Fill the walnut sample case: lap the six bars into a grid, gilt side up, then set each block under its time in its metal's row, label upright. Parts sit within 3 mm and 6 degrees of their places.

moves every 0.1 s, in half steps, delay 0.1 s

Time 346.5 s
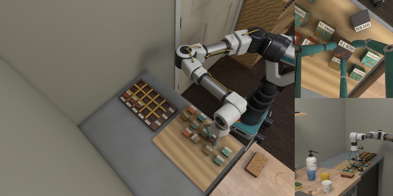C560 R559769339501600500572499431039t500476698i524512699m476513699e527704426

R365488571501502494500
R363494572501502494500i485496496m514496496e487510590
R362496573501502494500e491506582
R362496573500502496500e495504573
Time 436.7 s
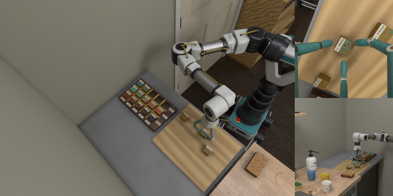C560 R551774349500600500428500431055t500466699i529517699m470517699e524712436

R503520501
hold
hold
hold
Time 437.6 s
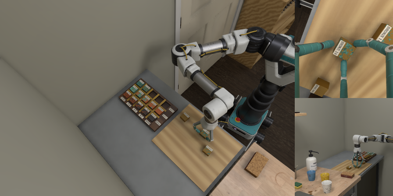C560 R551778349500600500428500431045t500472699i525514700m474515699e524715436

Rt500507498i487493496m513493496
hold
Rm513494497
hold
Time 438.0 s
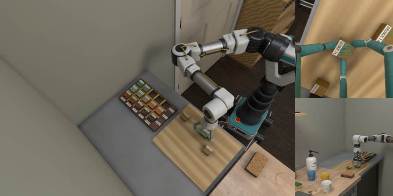C560 R551778349500600500428500431040t500475698i524512699m476513699e524715436

R503482501
R503456501i487495497m512495497
R485436517497500499500
R452430548e491468568
R419444581494500499500
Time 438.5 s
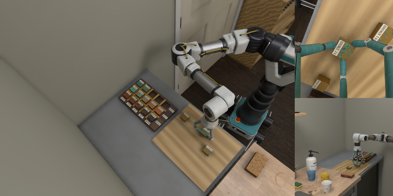C560 R551773350500600500428500431040t500475698i524512699m476512699e524713437

R396462601493500500500
R388482611
R385492613496500501500
R383496614494500502500
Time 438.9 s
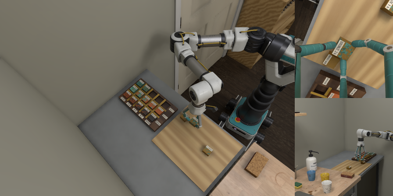C560 R535766365500600496428497431040t500475698i524512699m476512699e523710457

R383498614494500502500
R383496614494500502500
R382496612494500502500
R382498612494500502500
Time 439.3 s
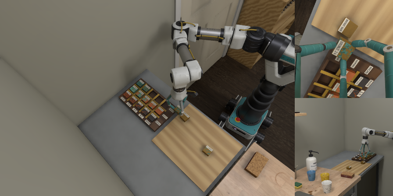C560 R514766384500600492428495431040t500475698i524512699m476512699e527711479

R382496612494500502500i487496497m513496497
R387498612494500502500
R392500606494502502500
R408506590i486496496
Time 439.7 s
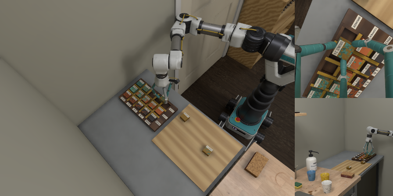C560 R494766403500599488428492431040t500475698i524512699m476513699e532712493

R432516568497500502500
R458520542
R481512522
hold
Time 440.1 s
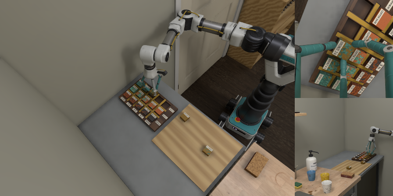C560 R480769416500599485428490431040t500475698i524513699m476513699e535712499

R501498502m514496496
hold
hold
hold
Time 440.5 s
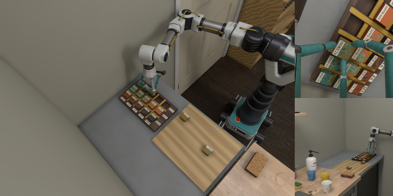C560 R479770417500599485428490431040t500475698i524513699m476513699e536712500

hold
R504496499
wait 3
R502508499500502500500
R501518497
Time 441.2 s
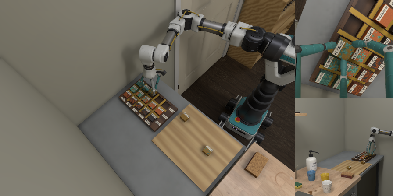C560 R480770416500599486428490431040t500475698i524513699m476513699e536712500

R501522497
R502516499
R503510505
R505504508
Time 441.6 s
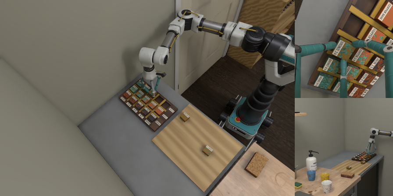C560 R479773416500599486427490432040t500475698i524513699m476513699e535712500

R504502507503500501500
R504504502504500500500
R503506493512500500500
R502510489519500500500i486496496
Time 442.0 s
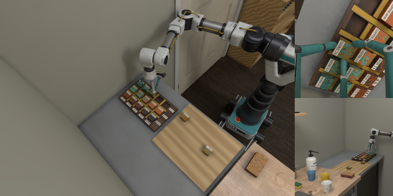C560 R479775417500599487427491432040t500475698i524513699m476513699e536712500

R503512486522500500500
R504510488520500501500e477500458
R505506492514500500500
hold
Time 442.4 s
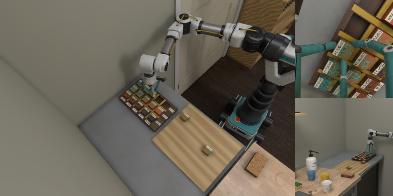C560 R479777416500600499427499431040t500475698i524513699m476513699e532713493

R503496501503500501500i485496496
R503496501
hold
Rt500504499
Rm515496496
Ri487497497m513496497
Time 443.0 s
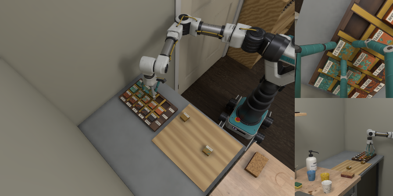C560 R479777416500600501427501431040t500475698i524513699m476513699e531713491

Rt500502500i494498499m506498499
Rt500499500i501500500m499500500
Ri501501500
Rt500498500i501501500m499501500
Rt500498500i501501500m499501500
Rt500498500i501501500m498501500
Rm499501500
Rt500497500i501501500
Ri501501500
R501494497t500498501i501501500m500501500
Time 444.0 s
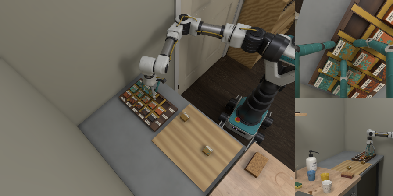C560 R479777416500600501427501431048t500471698i527515699m473515699e531713491

R503478493t500499501i501501500
R510458486
R535448458t500499500
R567454423500498500500
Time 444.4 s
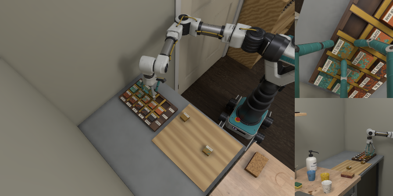C560 R479775415500600501427501431050t500469699i528516699m473516699e531712490

R591470394
R604484380500498500500
R607492378
R606494377
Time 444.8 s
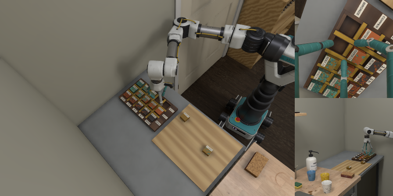C560 R492769399500600501428500431051t500468699i528516699m473516699e528712482

R606496376499498498500e481498412
R606498376e484496405
R607498378e487496396
R609496377498498501500e492498388
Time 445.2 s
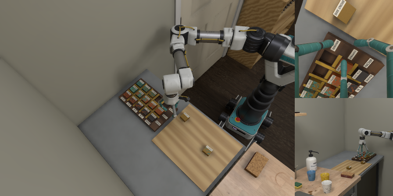C560 R509769378500600501429501430051t500468699i528516699m473516699e524711467

R606498376e498500382
R606498376497498499500e504500381
R606498376e511500381
R607496378499498498500e518498374
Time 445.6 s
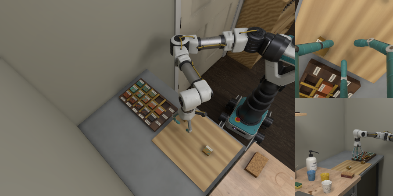C560 R527769357500600501429500429051t500468699i528516699m473516699e523711447

R603496383e525498377
R597498389498498501500e531500382
R583498403e531500404
R567498423
